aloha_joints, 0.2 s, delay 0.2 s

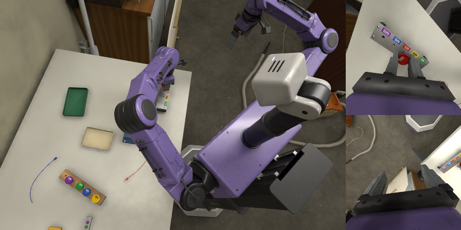R joints 156 77 57 118 -4 -146 101, 367 -337 268, 0 0 -100, 0 100 0, 94. L joints 129 3 51 91 -25 -73 149, 470 -18 88, 0 0 -100, -92 38 0, 29. Torso joints 649. Base. Camera 110 334 949, 24 -30 -92, -66 -75 7
[2.259, 0.061, 0.892, 1.589, -0.429, -1.280, 2.608, 0.31, 2.718, 1.336, 1.003, 2.052, -0.069, -2.544, 1.755, 1.00, 0.649, 0.000, 0.000, 0.000]

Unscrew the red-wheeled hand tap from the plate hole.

[2.262, 0.060, 0.893, 1.587, -0.424, -1.284, 2.612, 0.42, 2.720, 1.338, 1.003, 2.054, -0.069, -2.544, 1.757, 1.00, 0.649, 0.000, 0.000, 0.000]
